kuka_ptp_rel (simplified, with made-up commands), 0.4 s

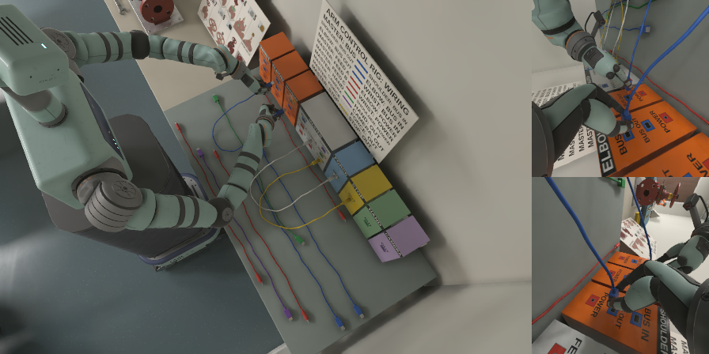R joints 39 23 -41 75 58 -35 -64, 596 -47 911, 78 1 -63, -1 100 1, 6, tips 12 25 105, 14 50 107, 5 37 55. L joints 45 27 -43 82 57 -46 -48, 596 44 960, 74 3 -67, -2 100 2, 6, tips 13 -26 104, 13 -52 106, 5 -37 55. Torso joints 344. Base. Camera 244 -581 2058, 16 28 -95, 88 -48 1

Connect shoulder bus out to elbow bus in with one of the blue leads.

R: PTP_REL {A1 2.85, A2 -0.42, A3 -0.71, A4 -5.24, A5 7.89, A6 2.72, A7 -3.73}
R: GRIP(0.0)
L: PTP_REL {A1 3.80, A2 0.99, A3 -1.55, A4 -6.34, A5 13.28, A6 1.69, A7 -9.11}
L: GRIP(0.0)
